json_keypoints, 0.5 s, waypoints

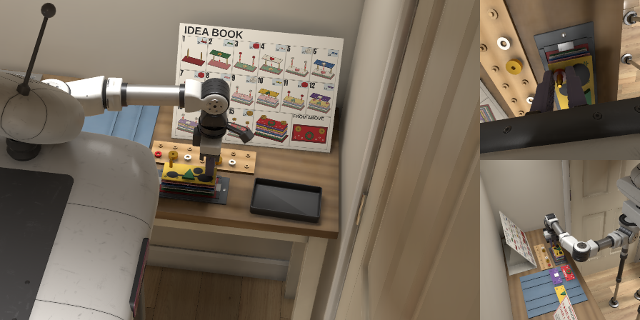R 657 -268 65, 0 0 -100, -100 0 0, 17. Base. Camera -738 -356 1434, 72 1 -69, 8 -99 7
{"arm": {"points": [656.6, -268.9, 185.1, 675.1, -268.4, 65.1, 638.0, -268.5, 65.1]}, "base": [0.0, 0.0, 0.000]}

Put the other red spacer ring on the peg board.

{"arm": {"points": [659.3, -266.7, 216.4, 674.5, -267.2, 96.4, 644.3, -267.3, 96.4]}, "base": [-0.1, 0.1, 0.000]}
